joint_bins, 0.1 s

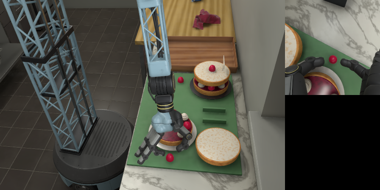R joints 29 79 -7 87 53 -10 65, 647 -474 51, 17 -39 -91, -86 -51 6, 44, tips 0 -35 158, 30 125 157, 0 33 161, -30 122 159. Torso joints 905. Camera 791 -1130 955, -25 70 -67, 96 26 -8

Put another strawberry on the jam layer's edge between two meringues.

129 129 128 127 128 128 128 72 128 130 128 128 128 128 128 126 128 128 128 128 128
